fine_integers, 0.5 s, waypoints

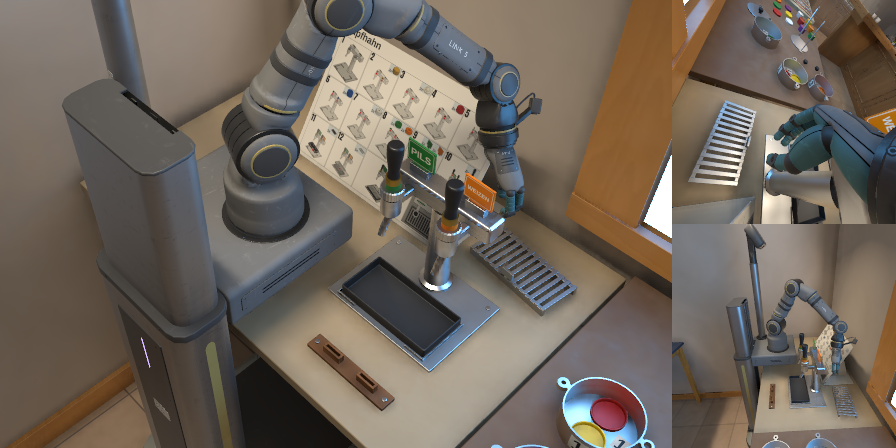R 367 -273 188, 16 10 -98, -54 -82 -17, 20, tips 13 23 104, 20 55 105, 5 57 105. Base. Camera -542 -775 1198, 48 48 -73, 72 -70 1
36695,-27273,18769,-28648,8659,-1801,2029,1278,2297,10443,1997,5504,10547,545,5668,10522,0,0,0

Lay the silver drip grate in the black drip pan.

36096,-29204,11795,-25998,14432,-2206,1430,1331,2822,10333,1946,5140,10451,546,5286,10436,-2,-1,0
